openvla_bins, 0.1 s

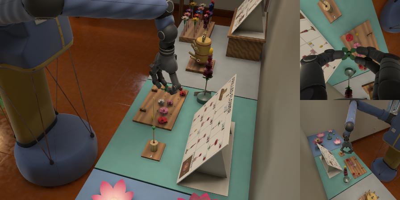R 66 -47 1330, 0 78 62, -60 -50 62, 28, tips 0 -27 159, 15 24 160, -15 23 159. Camera 981, 1 -79 -62

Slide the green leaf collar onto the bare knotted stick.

125 128 110 128 128 128 22 128 128 128 128 128 128 128 128 128
